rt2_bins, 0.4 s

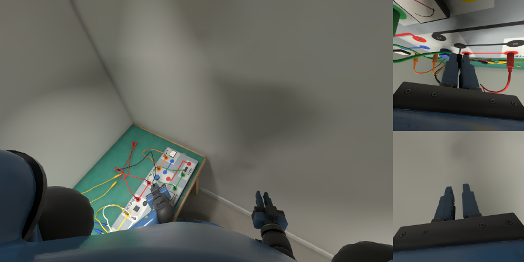R 283 -215 245, 87 0 -49, 0 100 0, 18. L 290 254 74, 55 49 -68, -67 74 0, 10. Base. Camera 101 12 890, 57 9 -82, 16 -99 0

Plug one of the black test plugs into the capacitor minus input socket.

0 128 128 128 128 128 128 205 128 128 122 128 130 130 255 128 128 128
